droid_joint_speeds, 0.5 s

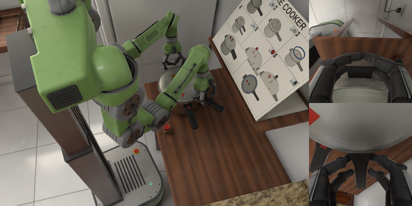R joints -24 -5 49 72 102 151 111, 491 -84 936, 10 -21 -97, 92 40 1, 35, tips 19 -25 147, 18 26 147, -18 24 146, -18 -23 146. L joints 9 -16 61 61 137 145 -73, 465 194 901, -6 -25 -97, 98 -21 0, 0, tips 18 12 140, 18 -3 136, -18 -35 146, -18 35 146. Torso joints 762. Base. Camera 25 -636 1911, 20 54 -82, 91 -42 -5

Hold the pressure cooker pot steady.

[-0.03, -0.31, 0.30, -0.07, -0.33, 0.39, 0.39, 0.84, 0.000, 0.000, 0.000, 0.000, 0.000, 0.000, 0.000, 0.000, 0.000, 0.000, 0.000, 0.000, 0.00, 0.05, -0.11, 0.07, -0.01, 0.01, -0.01, 0.66, 0.000, 0.045, 0.018, 0.000, -0.067, 0.027, 0.000, -0.060, 0.029, 0.000, 0.061, 0.030, 0.009, 0.000, 0.000, 0.000]
